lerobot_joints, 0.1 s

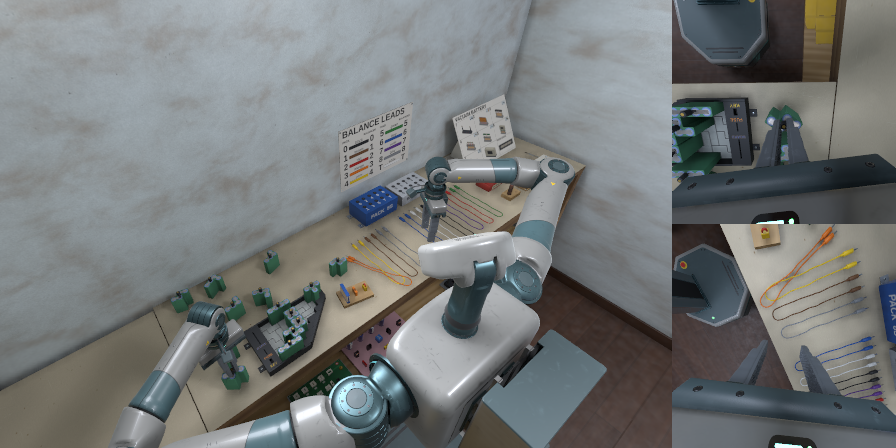R joints 117 73 -108 126 -79 92 -8, 452 -394 188, 0 0 -100, 87 -50 0, 60. L joints 84 71 -85 124 -92 91 -119, 472 385 98, 1 0 -100, -14 99 0, 11. Torso joints 654. Base. Camera -139 413 1093, 61 -43 -66, -60 -80 -5
{"right_j1.pos": 116.7, "right_j2.pos": 72.7, "right_j3.pos": -107.7, "right_j4.pos": 125.7, "right_j5.pos": -79.4, "right_j6.pos": 91.8, "right_j7.pos": -7.9, "right_grip.pos": 47, "left_j1.pos": 84.0, "left_j2.pos": 71.2, "left_j3.pos": -84.6, "left_j4.pos": 124.3, "left_j5.pos": -92.2, "left_j6.pos": 90.5, "left_j7.pos": -119.2, "left_grip.pos": 8, "t1.pos": 653.8, "forward.pos": 0.0, "left.pos": 0.0, "turn_left.pos": 0.0}

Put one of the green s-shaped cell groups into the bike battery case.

{"right_j1.pos": 116.7, "right_j2.pos": 72.8, "right_j3.pos": -107.7, "right_j4.pos": 125.7, "right_j5.pos": -79.4, "right_j6.pos": 91.8, "right_j7.pos": -8.0, "right_grip.pos": 47, "left_j1.pos": 89.1, "left_j2.pos": 69.8, "left_j3.pos": -81.0, "left_j4.pos": 124.0, "left_j5.pos": -86.1, "left_j6.pos": 96.7, "left_j7.pos": -119.9, "left_grip.pos": 0, "t1.pos": 654.0, "forward.pos": 0.0, "left.pos": -0.1, "turn_left.pos": 0.0}
